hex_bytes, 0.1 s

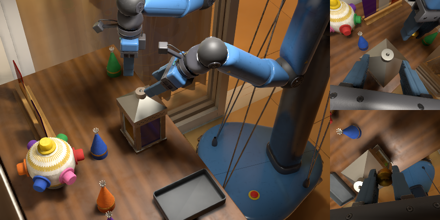R -111 995 1057, -8 99 -8, -6 8 100, 29. L -33 974 970, -67 71 22, 32 1 95, 59. Base. Camera 1233, 0 75 67, 100 0 0

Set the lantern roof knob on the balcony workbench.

87189D84A811817A5BFFF80580D8098008008005F5800800800
